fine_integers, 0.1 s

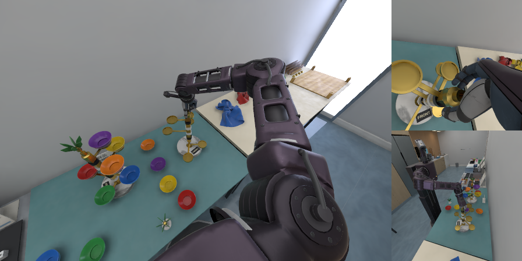R 547 -302 309, -16 16 -97, 69 -69 -22, 39, tips 12 13 104, 20 65 105, 5 66 105, -8 33 52, -18 33 46. Base. Head -36 49. Camera 115 -48 760, 53 -38 -76, -58 -81 0
54668,-30213,30945,-27074,-11243,1295,3939,1214,1337,10447,1987,6520,10487,516,6551,10489,-836,3347,5175,-1795,3307,4644,0,0,0,-6197,8601

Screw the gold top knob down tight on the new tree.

54670,-30205,30938,-27071,-11245,1299,3977,1297,1309,10447,1984,6533,10485,513,6563,10485,-836,3347,5375,-1715,3187,4879,-7,-9,-3,-6185,8601
